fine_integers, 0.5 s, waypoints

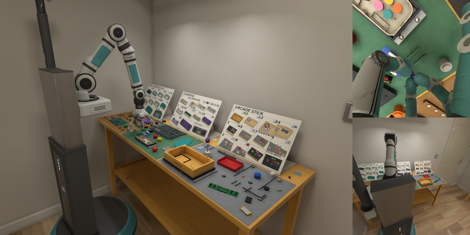R 377 -109 908, 0 1 -100, 30 95 1, 9, tips 0 -12 133, 102 -33 138, 7 10 133, -8 10 133, -102 -33 138. Base. Camera -478 -1296 1465, 68 66 -31, 70 -72 1
37697,-10923,90755,4797,31029,97,863,0,-1187,13294,10196,-3300,13808,740,989,13306,-761,1020,13297,-10195,-3300,13807,0,0,0

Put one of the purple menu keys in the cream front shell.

31943,-21218,90116,2239,31325,-31,0,0,-995,13108,10268,-3302,13748,598,814,13126,-616,878,13116,-10211,-3333,13755,-14,-12,-1
